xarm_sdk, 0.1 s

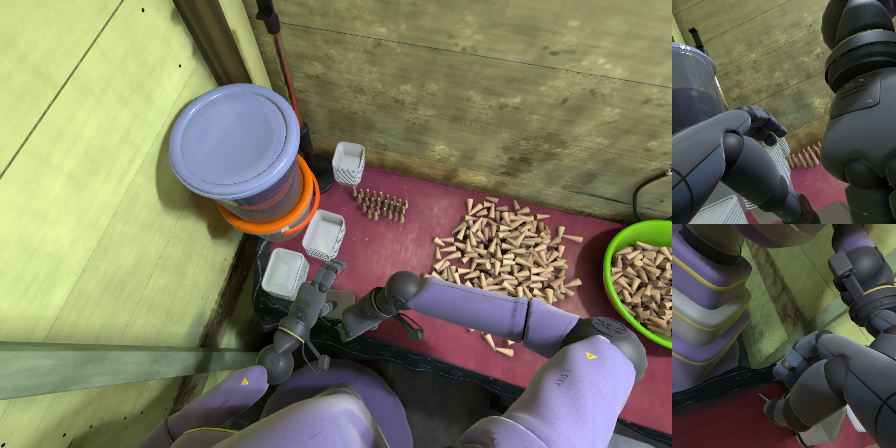R 272 -270 39, 0 -1 -100, 11 99 -1, 25, tips 17 20 106, 26 60 107, 7 60 107. L 371 -263 100, 24 -67 -70, -60 46 -65, 83, tips 17 11 104, 26 -92 107, 7 -92 107. Camera 222 -247 856, 34 -10 -94, -47 -88 -7
right.set_servo_cartesian([272.1, -270.5, 39.5, -179.3, 0.1, 173.9])
right.set_gripper_position(256)
right.move_thumb(16.8, 19.9, 105.8)
right.move_index(26.3, 60.4, 106.6)
right.move_middle(7.2, 60.4, 106.6)
left.set_servo_cartesian([371.1, -262.7, 100.3, -137.5, -16.9, -142.5])
left.set_gripper_position(850)
left.move_thumb(16.8, 10.8, 104.2)
left.move_index(26.3, -91.8, 106.6)
left.move_middle(7.2, -91.8, 106.6)

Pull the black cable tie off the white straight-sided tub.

right.set_servo_cartesian([272.4, -270.5, 37.0, -179.0, 0.2, 174.0])
right.set_gripper_position(257)
right.move_thumb(17.0, 19.9, 105.9)
right.move_index(26.3, 60.4, 106.8)
right.move_middle(7.2, 59.8, 106.2)
